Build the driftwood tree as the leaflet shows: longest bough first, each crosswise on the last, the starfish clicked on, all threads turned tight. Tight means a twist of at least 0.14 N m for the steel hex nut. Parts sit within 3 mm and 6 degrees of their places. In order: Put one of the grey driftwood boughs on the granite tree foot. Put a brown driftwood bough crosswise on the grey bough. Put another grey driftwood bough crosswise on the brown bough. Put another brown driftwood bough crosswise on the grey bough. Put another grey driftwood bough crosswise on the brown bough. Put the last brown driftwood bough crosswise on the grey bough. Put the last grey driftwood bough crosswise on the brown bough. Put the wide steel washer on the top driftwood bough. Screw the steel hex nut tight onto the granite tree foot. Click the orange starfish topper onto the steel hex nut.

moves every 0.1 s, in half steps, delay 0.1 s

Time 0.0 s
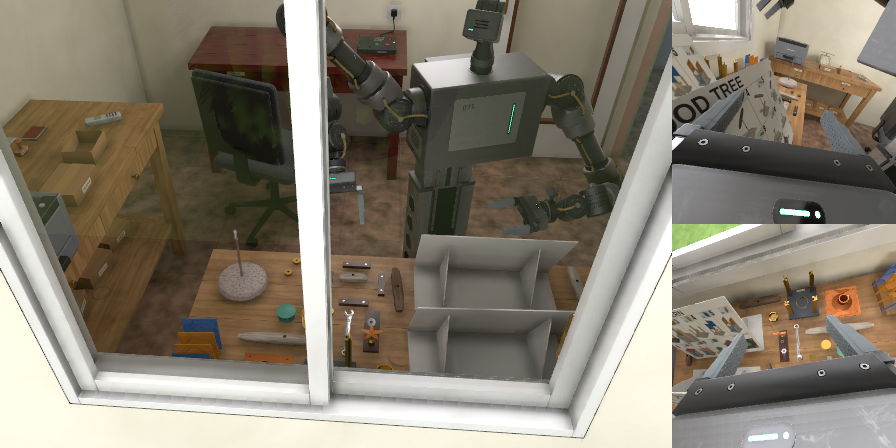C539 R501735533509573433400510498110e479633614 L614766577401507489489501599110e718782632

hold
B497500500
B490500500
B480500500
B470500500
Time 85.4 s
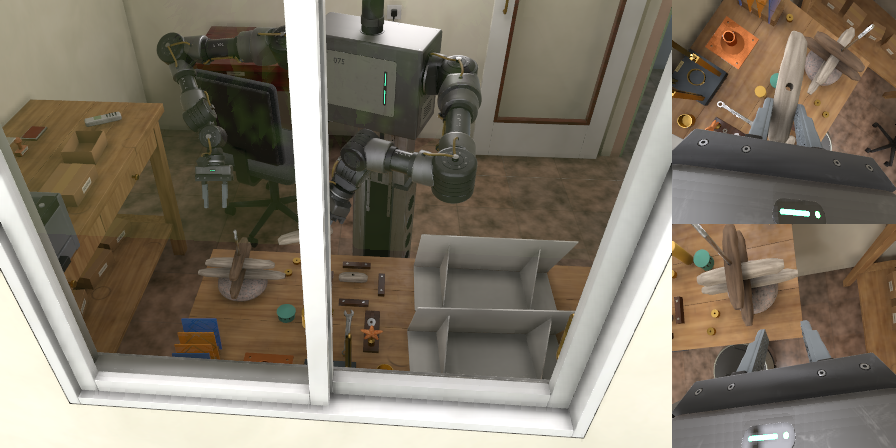C539 R405783614500584445400500499046e373692699 L482759554452586486472500596030e568694528

L398510554501522503500
L396512553500522500500
L394512554500520500500
L394510554499520502500
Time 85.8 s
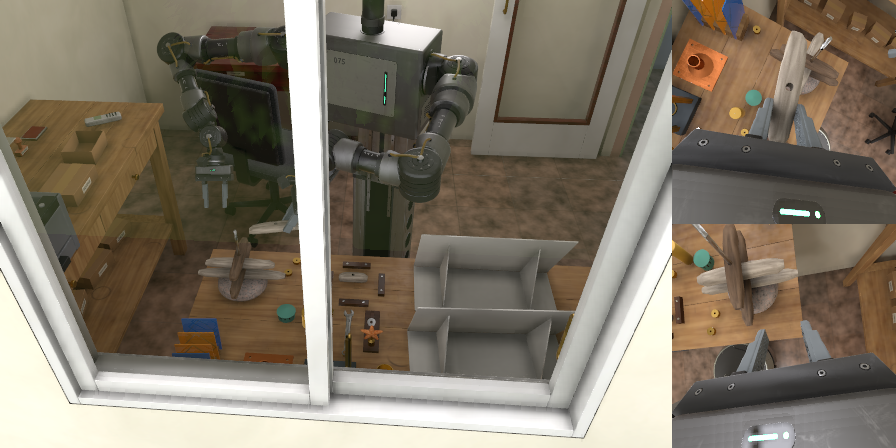C539 R405783614500584445400500499046e373692699 L459762566450586494489500599030e544698536

L395510555501518503500
L399514552499518502500
L405518549499516502500
L428526536499512502500
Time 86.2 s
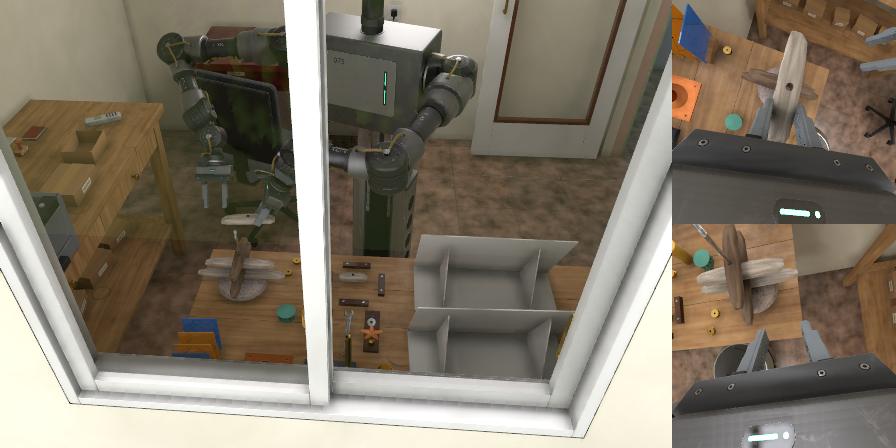C539 R405783614500584445400500499046e373692699 L439765577449586500501500600030e527699547

L457532520
L483524507502504501500
hold
hold
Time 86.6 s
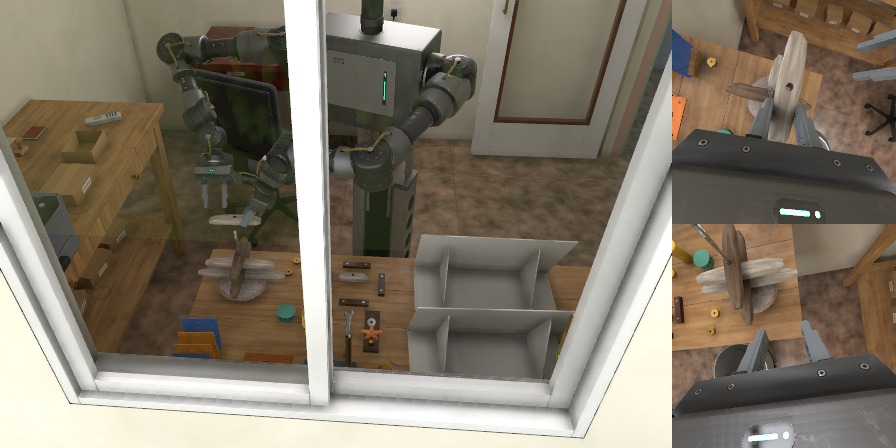C539 R404783615501584445400500499046e373692699 L433769580449586503505500600030e523702551

hold
hold
L501500498
L501500494
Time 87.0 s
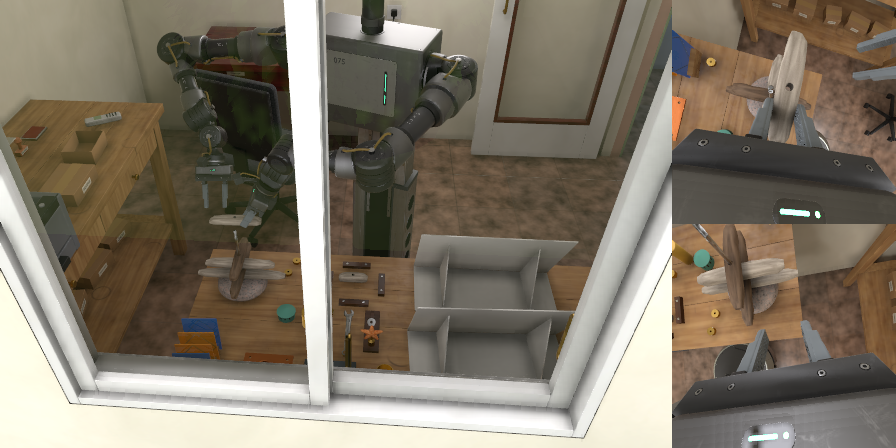C539 R405783615500584445400500499046e373692699 L433769580449586503505500600030e523702551

L501500489
L500500487
L500502487
L499502488
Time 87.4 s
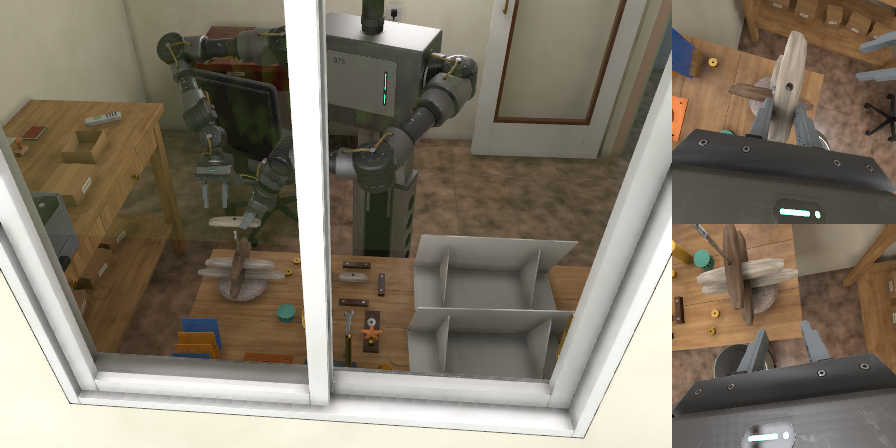C539 R405783614500584445400500499046e373692699 L433769578449586503505500600030e524702550

L501502489
L501500489
L501502489
L499504488
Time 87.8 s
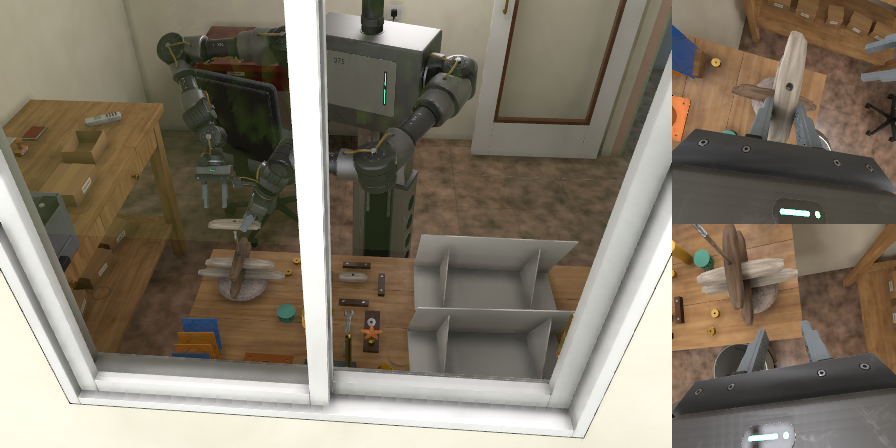C539 R405783614500584445400500499046e373692699 L433770575449586503505500600030e525702549

L500506491
L500508496
L500510500
L500512500
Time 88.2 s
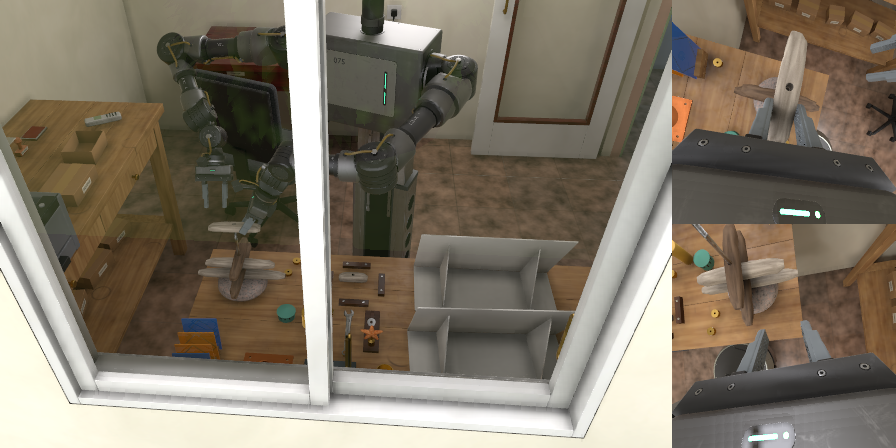C539 R405783614500584445400500499046e373692699 L433771574449586503505499600030e525702549

L500508500
hold
hold
hold
L502522501
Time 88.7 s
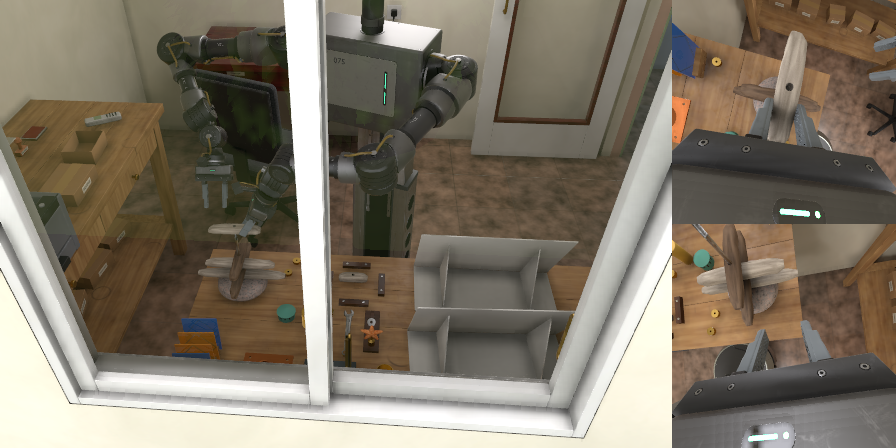C539 R405783614500584445400500499046e373692699 L433773574449586503505500600030e525704550

L502546501
L502570501
L501578498
L501576498
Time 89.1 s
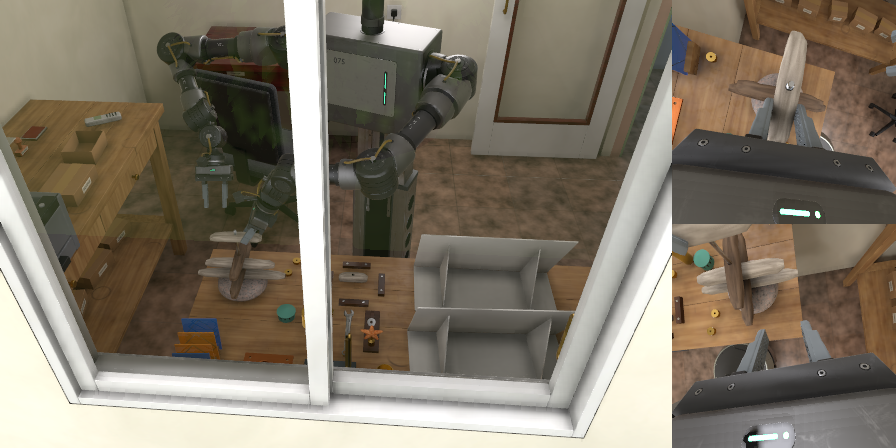C539 R405783614500584445400500499046e373692699 L433784574449586503505499600030e525710552

L502564501
L502544501
L502528501
L501514498
